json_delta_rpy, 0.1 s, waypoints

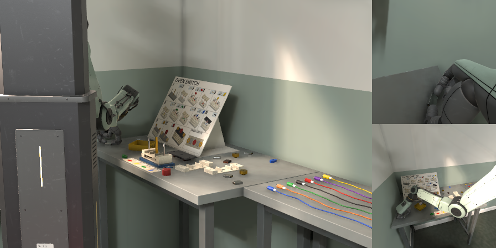R 740 8 2, 28 -9 -95, 40 92 4, 11, tips 22 34 129, 23 77 131, 8 52 89, -13 49 80. Base. Camera -1642 -491 545, 98 7 -19, 7 -100 0

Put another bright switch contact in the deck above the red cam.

{"arm": {"position": {"x": 0.5, "y": 0.2, "z": -0.4}, "grip": 0.09, "thumb": {"thumb_x": 1.0, "thumb_y": 0.0, "thumb_z": 0.0}, "index": {"index_x": 0.0, "index_y": -1.0, "index_z": 0.0}, "middle": {"middle_x": -0.1, "middle_y": 0.3, "middle_z": 1.0}, "ring": {"ring_x": 0.0, "ring_y": 0.0, "ring_z": 0.1}}, "base": {"forward": 1.2, "left": 0.0, "turn_left": 0.0}}
